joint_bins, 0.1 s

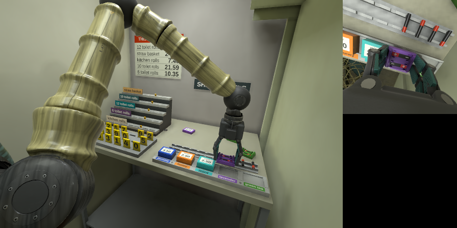R joints 143 11 -83 122 47 -54 -77, 241 -729 915, 1 0 -100, -60 -80 -1, 65. Torso joints 467. Camera -212 -367 1249, 92 -26 -30, -26 -96 4

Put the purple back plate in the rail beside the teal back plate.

129 131 128 128 128 130 127 127 128
